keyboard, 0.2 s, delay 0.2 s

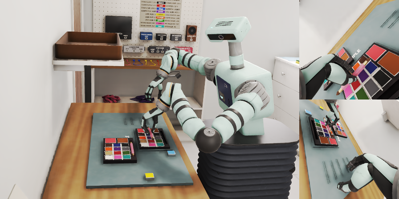R 50 502 1566, 0 100 0, -79 0 -61, 45, tips 13 10 104, 18 68 105, 3 68 105. L 31 559 1273, 7 100 1, 99 -7 13, 6, tips 13 -30 105, 18 -49 106, 3 -48 106. Base. Camera 626, 2 31 95, 100 -5 0

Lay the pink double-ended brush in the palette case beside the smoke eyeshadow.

R> a1 L> d17 f6 w9 x6
